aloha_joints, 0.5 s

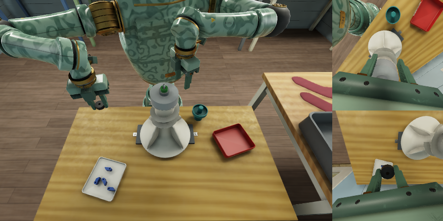R joints 133 83 -118 133 -119 114 -160, 331 -349 348, -2 0 -100, 15 99 0, 31. L joints 104 7 -84 108 137 -116 59, 347 -31 370, 0 1 -100, 99 15 0, 52. Torso joints 335. Base. Camera 743 -247 794, -55 20 -81, 36 93 -1
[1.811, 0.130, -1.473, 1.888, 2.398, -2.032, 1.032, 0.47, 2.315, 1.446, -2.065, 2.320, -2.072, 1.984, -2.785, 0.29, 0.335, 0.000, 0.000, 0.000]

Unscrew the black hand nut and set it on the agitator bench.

[1.929, -0.124, -1.450, 1.535, 2.501, -2.068, 0.967, 0.47, 2.078, 1.699, -2.209, 2.355, -2.307, 1.728, -2.582, 0.20, 0.334, 0.000, 0.000, 0.000]
